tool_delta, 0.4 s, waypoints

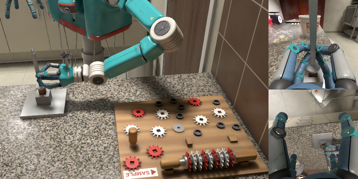R -431 390 1062, 0 100 0, 71 0 -70, 126, tips 0 -73 123, 72 0 123, 0 72 123, -72 0 123. L -347 557 845, -100 1 -8, -6 -71 70, 12, tips 0 12 121, 13 0 121, 0 -13 121, -13 0 121. Base. Camera 1568, 0 59 81, 100 0 0

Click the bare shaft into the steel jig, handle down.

R501500500500500500500 L501500499499501500503t500502500i502500500m500498500r498500500 B500500500
